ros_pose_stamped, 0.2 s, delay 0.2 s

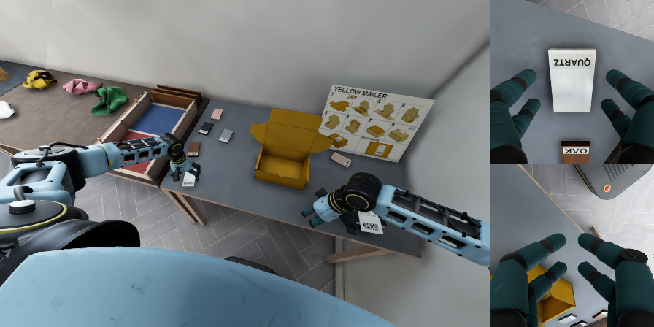R 355 -141 959, 0 21 -98, -78 62 13, 12, tips 19 -14 131, 19 14 131, -19 14 131, -19 -14 131. L 426 384 837, -1 -1 -100, -27 96 0, 72, tips 19 43 131, 19 -45 131, -19 -46 131, -19 42 131. Base. Camera 121 21 1548, 52 15 -84, 28 -96 0
right_pose: {position: {x: 0.3548, y: -0.1405, z: 0.9591}, orientation: {x: -0.427, y: 0.898, z: 0.094, w: 0.045}}
right_gripper: {position: 0.0121}
right_thumb: {thumb_x: 0.0186, thumb_y: -0.0144, thumb_z: 0.1310}
right_index: {index_x: 0.0186, index_y: 0.0139, index_z: 0.1310}
right_middle: {middle_x: -0.0186, middle_y: 0.0144, middle_z: 0.1310}
right_ring: {ring_x: -0.0186, ring_y: -0.0142, ring_z: 0.1314}
left_pose: {position: {x: 0.4264, y: 0.3842, z: 0.8371}, orientation: {x: 0.138, y: -0.990, z: 0.002, w: 0.004}}
left_gripper: {position: 0.0721}
left_thumb: {thumb_x: 0.0188, thumb_y: 0.0429, thumb_z: 0.1311}
left_index: {index_x: 0.0186, index_y: -0.0454, index_z: 0.1313}
left_middle: {middle_x: -0.0186, middle_y: -0.0455, middle_z: 0.1313}
left_ring: {ring_x: -0.0186, ring_y: 0.0424, ring_z: 0.1309}
base: {forward: 0.0000, left: 0.0000, turn_left: 0.000}

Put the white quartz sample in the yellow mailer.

right_pose: {position: {x: 0.3545, y: -0.1407, z: 0.9591}, orientation: {x: -0.427, y: 0.898, z: 0.095, w: 0.045}}
right_gripper: {position: 0.0122}
right_thumb: {thumb_x: 0.0186, thumb_y: -0.0147, thumb_z: 0.1307}
right_index: {index_x: 0.0186, index_y: 0.0141, index_z: 0.1308}
right_middle: {middle_x: -0.0186, middle_y: 0.0145, middle_z: 0.1309}
right_ring: {ring_x: -0.0186, ring_y: -0.0152, ring_z: 0.1320}
left_pose: {position: {x: 0.4259, y: 0.3837, z: 0.8163}, orientation: {x: 0.137, y: -0.991, z: 0.001, w: 0.001}}
left_gripper: {position: 0.0579}
left_thumb: {thumb_x: 0.0188, thumb_y: 0.0351, thumb_z: 0.1311}
left_index: {index_x: 0.0186, index_y: -0.0379, index_z: 0.1312}
left_middle: {middle_x: -0.0186, middle_y: -0.0390, middle_z: 0.1313}
left_ring: {ring_x: -0.0186, ring_y: 0.0350, ring_z: 0.1309}
base: {forward: -0.0001, left: 0.0000, turn_left: 0.000}
